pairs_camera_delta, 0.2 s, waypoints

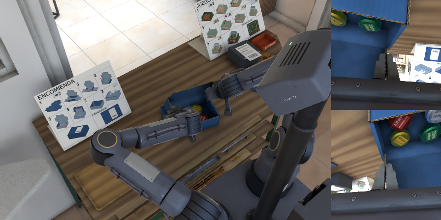R 198 -58 1378, -17 12 98, -96 20 -19, 2. L 24 11 1363, -30 -16 94, -90 38 -22, 2. Base. Camera 1150, -3 -65 -76

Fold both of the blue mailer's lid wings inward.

R: position x=+7 y=+22 z=+6 rotation rx=+10.5 ry=-3.7 rz=+0.1 grip=-2 | L: position x=+0 y=+17 z=+7 rotation rx=+9.4 ry=-2.8 rz=+4.0 grip=-2 | base forward=+0 left=+0 turn_left=+0.0
